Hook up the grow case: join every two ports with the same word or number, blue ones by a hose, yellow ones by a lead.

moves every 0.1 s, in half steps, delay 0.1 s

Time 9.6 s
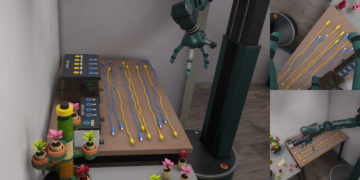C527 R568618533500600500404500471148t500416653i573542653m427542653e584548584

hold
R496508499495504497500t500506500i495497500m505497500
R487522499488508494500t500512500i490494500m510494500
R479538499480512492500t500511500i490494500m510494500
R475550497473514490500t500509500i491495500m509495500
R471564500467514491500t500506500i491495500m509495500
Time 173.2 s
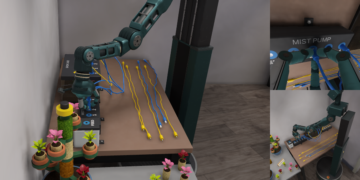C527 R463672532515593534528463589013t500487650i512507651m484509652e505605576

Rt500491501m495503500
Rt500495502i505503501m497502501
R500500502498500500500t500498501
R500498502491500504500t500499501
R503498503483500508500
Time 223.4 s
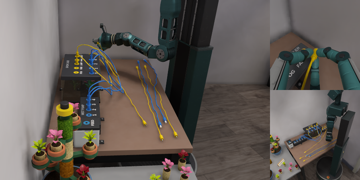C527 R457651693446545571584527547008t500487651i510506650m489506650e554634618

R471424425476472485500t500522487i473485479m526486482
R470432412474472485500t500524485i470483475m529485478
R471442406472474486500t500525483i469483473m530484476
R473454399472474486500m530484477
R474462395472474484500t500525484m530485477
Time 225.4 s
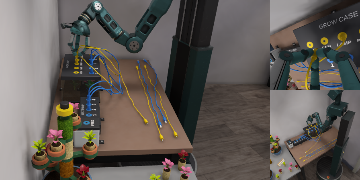C527 R442635589493596473568525569007t500488651i510506650m490506650e510624619

R499540461497494476500
R499534478498496484500t500523485i473484478m528484478
R500524490500496492500t500518490i479488485m521488485
R500512498
R500504500500500500500
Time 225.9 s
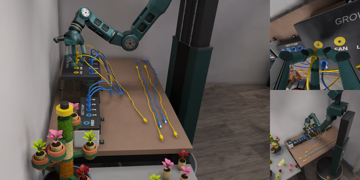C527 R442644580514595471568512573008t500487651i510506650m489506650e505621616

hold
hold
hold
R498506502498500500500t500520488i477486482m524486482
R497512505498502500500t500521488i476486482
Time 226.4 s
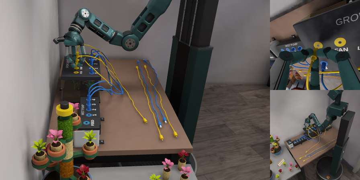C527 R442644579514595471567512573008t500487651i510506650m489506650e505621616

R498512502498502500500
R502508500
R505506497
R505508497
R502510498502500502500
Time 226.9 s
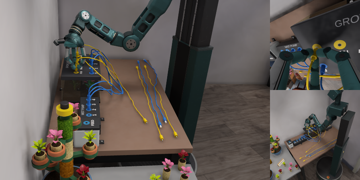C527 R442647580513594470568513572008t500487651i510506650m489506650e507622617

R500514500505500503500
R500518500t500523486i474485480m526485480
R502522498504500501500t500525484i471483476m529483476
R503524497506500501500t500528481i468482472m532481472
R503526497t500529480i467481470m533481470
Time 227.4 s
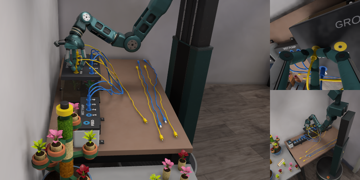C527 R442649580511595472568513572007t500487651i510506650m490506650e508623616

R503524497
R504522499
R502510500
R500498500
R500496500
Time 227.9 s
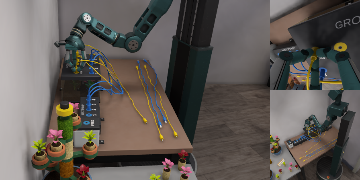C527 R443650579510596474568513572007t500488651i510506650m490506650e508623616

hold
Rt500526483i470483475m530482475
Rt500524485i473484478m527484478
Ri472484477m528484477
Rt500517490i479488485m521488485
Rt500502498i495497497m505497497
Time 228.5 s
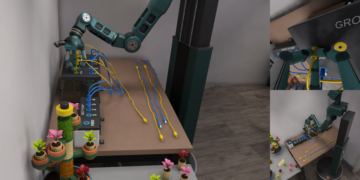C527 R442650579511596474568512573007t500487651i510506650m490506650e508623616

Rt500492501i507504502m493504502
Rt500491501i509505502m491505502
Rt500491501i510506502m490506502
Rt500496501i505503501m494503501
Rm498501500
R500498502t500497500i503502500m497502500
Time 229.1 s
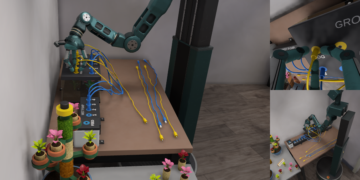C527 R443649580511596474568512573028t500477652i519511652m481511652e508623616

R499486504t500491500i509505500m493504500
R498470509t500486500i512507500m488507500
R494452518t500487500i511507500m489507500
R491438531
R487424542t500497500
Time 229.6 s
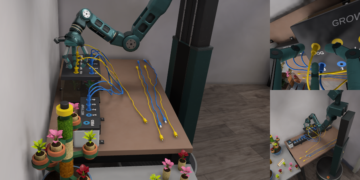C527 R442644581511596474568512573054t500464653i530518652m470517652e505621616

R490418545500498500500
R514428526498492502500
R543446499497484507500
R565464477494474512500
R574476465491468514500t500503500i498499500m502499500
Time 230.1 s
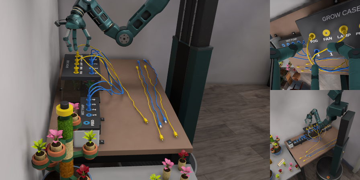C527 R444626589510596473563515576062t500461652i534520652m466520652e499617619

R579484458487468513500t500508500i493496500m507496500
R582488455484468512500t500512500i490494500m510494500
R587494450482468512500t500512500i490494500m510494500
R591498447480468513500t500505500i496498500m504498500
R594504444480468511500t500509497i488493496m511494496
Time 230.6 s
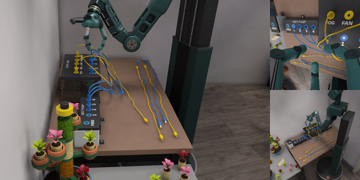C527 R462621579506594466540529587044t500470653i527515653m473515652e509624618

R594510444479470509500t500502500i498499500m501499500
R596518444477472507500t500502501i497498501m503499501
R593522446475472508500t500508497i489494495m511494496
R593528446475474508500t500501501i500500501m500500501
R591536449475474506500t500498501i502501501m498501501
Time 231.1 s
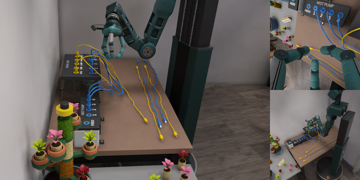C527 R489624563509586449510550586024t500479652i517510651m482510651e530631617

R588548452472476504500
R582558455472476504500m498501501
R575570461472478504500
R566580467472480502500
R556592475472482502500
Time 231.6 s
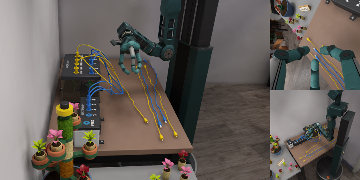C527 R512637551518572433490569572028t500477653i519511652m481511652e556633624

R543600482474484502500
R528606490478486501500
R518608496482490500500
R508602498487494499500
R502590500491498498500
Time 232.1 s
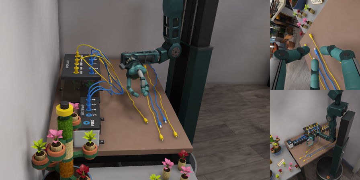C527 R523662546527556422481583553028t500477653i519511652m481511652e563632627

R498572500
R500558498
R501540496
R501526496
R500514498
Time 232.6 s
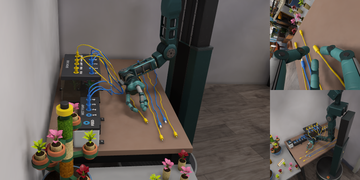C527 R523680546529553420482585549028t500477653i519511652m481511652e556633624

hold
hold
hold
R512504489
R522510479500502498500
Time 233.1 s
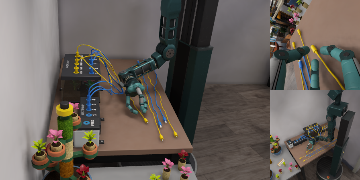C527 R523682545528553420482585550028t500477653i519511652m481511652e556633624

R529512475
R527512475500504500500
R519514477
R512518479
R505518485
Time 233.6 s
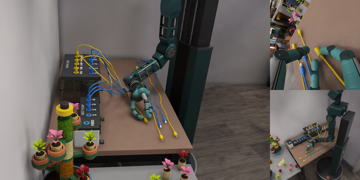C527 R529685539527553420483585550028t500477653i519511652m481511652e556633626

R502514491
R499508496
hold
Rt500503500i499499501m501499501
Rt500505500i497498501m503498501
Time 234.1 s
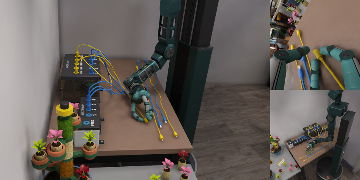C527 R530687537527553419483585550026t500477653i518510652m482510652e554633625

Rt500505500
Rt500502499i499499499m501499499
Rt500507498i493496497m507496497
Rt500511495i487493493m513493493
Rt500513494i484491491m516491491
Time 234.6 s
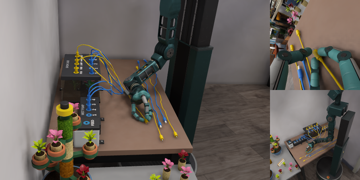C527 R530687537527553420483585550015t500484652i514508651m486508651e554634625

R500502500t500508496
Rt500501500i489494494m511494494
Rt500499500i487492492m513492492
R500500500t500500499i486492492m514492492
R500494500t500501499
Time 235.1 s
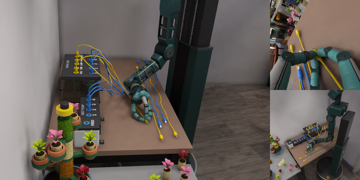C527 R530687537527553420483585550006t500494647i512507651m488507651e554633625

R500486500
R498470502500500502500
R495458503503500503500
R491440496508498510500
R485426481517500519500
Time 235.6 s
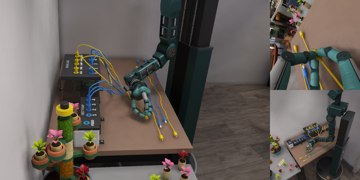C527 R529682537526554420482584551005t500495646i512507651m488507651e557633627

R479420462520502526500
R469422443519504529500
R459432427513506530500
R451444419509506531500
R444458416503506530500
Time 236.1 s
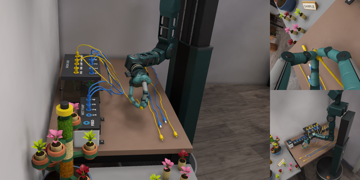C527 R521662524508571430465568564005t500495646i512507651m488507651e555633627

R438470417498506527500
R433484419494506526500
R429494422490506527500
R427504428483504526500
R428512436479502525500
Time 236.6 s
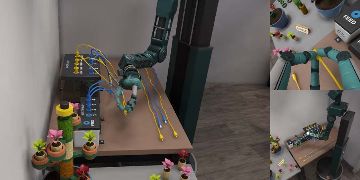C527 R506657505489568428453561564005t500495646i512507651m488507651e542633611

R433518449475500524500
R442520460475498524500
R453520472476496522500
R461518480476496520500
R471518488481496515500
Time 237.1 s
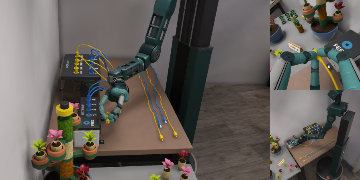C527 R489661491478548415440562551005t500495646i512507651m488507651e532629599

R478514493488498509500
R489506496495498505500
hold
R500500500500500500500
hold
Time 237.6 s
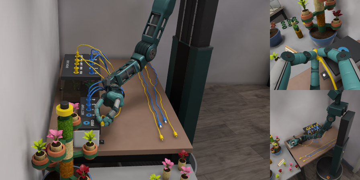C527 R484663489477538410434562543005t500495646i512507651m488507651e526626594

hold
R498502500t500499501i488493493m512493493
R494506501t500496502i491495495m509495495
R492506500498500500500t500495503i493496497m507496497
R492506500t500495502i494497497m505497497
R492508500498498500500t500496502i495497498m504497498
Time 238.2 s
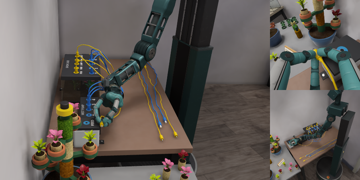C527 R483664489477537410435562543008t500492648i513507651m488507651e525625593

R492508500t500497501i496498498m504498498
R492510500t500498501m503498498
R490510500t500498501i497498499m503499499
hold
Ri497499499
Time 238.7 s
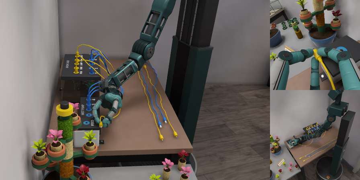C527 R483665489477536409434563541012t500487650i513508651m487507651e522623591

Rm502499499
R500502500500500500500i499499499
hold
hold
R504496499t500503499i496497498m504497498
